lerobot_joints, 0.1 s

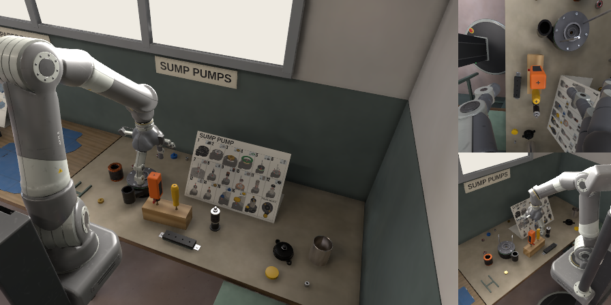R joints -34 6 -34 125 -11 56 -22, 467 9 276, 3 0 -100, 100 9 3, 134, tips 0 -81 176, 30 125 157, 0 76 178, -30 125 157. Torso joints 789. Base. Camera -296 -571 1029, 76 28 -59, 37 -93 4
{"j1.pos": -33.9, "j2.pos": 6.0, "j3.pos": -33.9, "j4.pos": 125.2, "j5.pos": -10.8, "j6.pos": 56.3, "j7.pos": -22.5, "grip.pos": 88, "thumb_x.pos": 0.0, "thumb_y.pos": -80.9, "thumb_z.pos": 176.2, "index_x.pos": 30.3, "index_y.pos": 124.6, "index_z.pos": 157.1, "middle_x.pos": 0.0, "middle_y.pos": 76.4, "middle_z.pos": 178.3, "ring_x.pos": -30.3, "ring_y.pos": 124.7, "ring_z.pos": 156.7, "t1.pos": 788.8, "forward.pos": 0.0, "left.pos": 0.0, "turn_left.pos": 0.0}

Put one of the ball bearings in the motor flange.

{"j1.pos": -33.9, "j2.pos": 6.0, "j3.pos": -33.9, "j4.pos": 125.2, "j5.pos": -10.8, "j6.pos": 56.3, "j7.pos": -22.5, "grip.pos": 77, "thumb_x.pos": 0.0, "thumb_y.pos": -73.3, "thumb_z.pos": 176.3, "index_x.pos": 30.3, "index_y.pos": 124.5, "index_z.pos": 157.2, "middle_x.pos": 0.0, "middle_y.pos": 65.3, "middle_z.pos": 178.3, "ring_x.pos": -30.3, "ring_y.pos": 124.2, "ring_z.pos": 156.9, "t1.pos": 788.8, "forward.pos": 0.0, "left.pos": 0.0, "turn_left.pos": 0.0}
